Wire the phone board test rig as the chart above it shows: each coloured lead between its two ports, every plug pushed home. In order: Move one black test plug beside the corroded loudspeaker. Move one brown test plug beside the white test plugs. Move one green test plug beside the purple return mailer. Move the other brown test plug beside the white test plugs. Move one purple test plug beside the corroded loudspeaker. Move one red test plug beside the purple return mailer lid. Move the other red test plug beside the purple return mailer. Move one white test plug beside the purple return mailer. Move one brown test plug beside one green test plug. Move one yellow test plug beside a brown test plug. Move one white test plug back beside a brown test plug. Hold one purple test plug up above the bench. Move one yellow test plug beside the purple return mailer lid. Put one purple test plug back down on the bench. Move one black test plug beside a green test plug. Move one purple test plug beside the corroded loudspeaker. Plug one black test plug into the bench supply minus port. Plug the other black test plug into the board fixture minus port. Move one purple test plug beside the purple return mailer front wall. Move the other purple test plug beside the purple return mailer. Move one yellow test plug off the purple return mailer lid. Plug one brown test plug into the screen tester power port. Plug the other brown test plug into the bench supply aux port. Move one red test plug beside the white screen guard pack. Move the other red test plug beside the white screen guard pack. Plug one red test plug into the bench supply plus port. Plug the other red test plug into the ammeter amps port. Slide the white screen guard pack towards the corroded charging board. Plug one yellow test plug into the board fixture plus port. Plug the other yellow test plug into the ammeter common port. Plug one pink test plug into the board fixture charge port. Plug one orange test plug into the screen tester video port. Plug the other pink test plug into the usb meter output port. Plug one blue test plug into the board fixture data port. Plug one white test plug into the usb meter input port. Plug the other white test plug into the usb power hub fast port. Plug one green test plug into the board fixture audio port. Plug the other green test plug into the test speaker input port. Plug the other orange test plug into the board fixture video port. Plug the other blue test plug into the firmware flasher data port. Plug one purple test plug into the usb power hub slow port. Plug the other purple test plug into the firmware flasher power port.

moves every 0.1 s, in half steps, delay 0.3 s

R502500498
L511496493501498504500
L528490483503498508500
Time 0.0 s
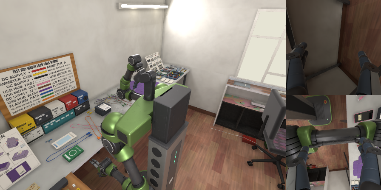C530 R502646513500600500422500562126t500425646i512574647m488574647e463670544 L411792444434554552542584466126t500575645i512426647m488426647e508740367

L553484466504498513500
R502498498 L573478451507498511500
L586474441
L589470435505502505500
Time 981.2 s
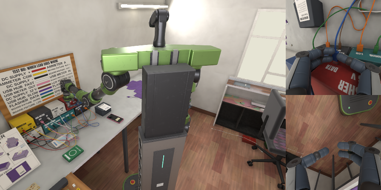C530 R599711537500600500401500488019t500481630i512518630m488518630e571685455 L350707550535587534440549437006t500516627i512495630m488492632e410654488

L494500499525500477500
Li500504498m500510491
L492512499t500493496i500505498m500503500
L492514499505502493500m500500502
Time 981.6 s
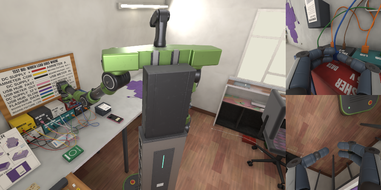C530 R600711537499600500401499488019t500481630i512518630m488518630e571685455 L350705550544578544445562444003t500516627i512497628m488496629e406652486

L492514501489502505500
L492514503478502517500
L491510505478500517500t500492496i500506498
L493504507486500512500t500493496i500506497m500502502
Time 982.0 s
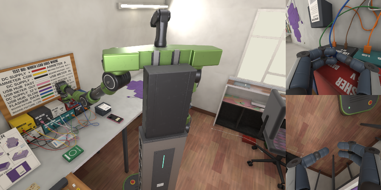C530 R600711537499600500401499488019t500481630i512518630m488518630e571685455 L350705550544577546446564445000t500515628i512497628m488502624e405652486

L493500505
L494498503500502500500
L492498503507502493500
L487498506512502487500
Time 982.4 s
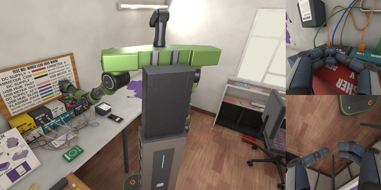C530 R599711537500600500401500488019t500481630i512518630m488518630e571685455 L349707550537585537441552438000t500514628i512498629m488501624e408652488

L485498508511502489500
L482498512
hold
hold
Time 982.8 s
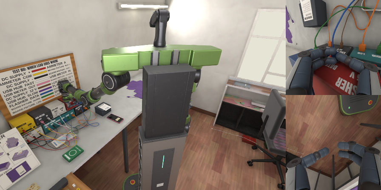C530 R600711537500600500401500488019t500481630i512518630m488518630e571685455 L349706550540583539443556440000t500514628i512498629m488501624e407651488

hold
hold
L485498510
hold
L485500510
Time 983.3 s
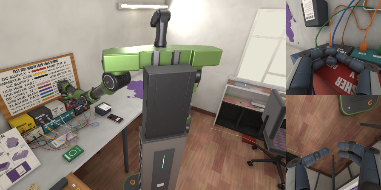C530 R600711537499600500401499488019t500481630i512518630m488518630e571685455 L349706550540582541444557440000t500515628i512498629m488502624e406650488

L485502510
hold
L485500510
L489502507
L494504503
hold
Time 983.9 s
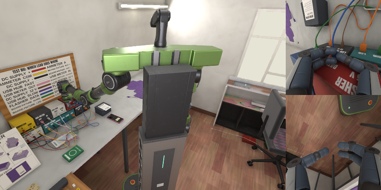C530 R600711537499600500401499488019t500481630i512518630m488518630e571685455 L349706550539582541444557440000t500515628i512499629m488502624e406651488

hold
hold
hold
hold
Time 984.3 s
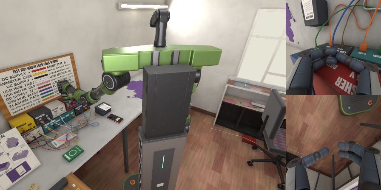C530 R600711537500600500401500488019t500481630i512518630m488518630e571685455 L349706550539582541444557440000t500515628i512499629m488502624e406652488

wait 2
Lt500496497i500503498m500501501
Lt500501500i500501500m500501500
Lt500502500i500498500m500499500
Lt500503500i500496500m500497500
Lt500504500i500495500m500495501
Lt500509501i500486501m500486503
Lt500515501i500481501m500481505
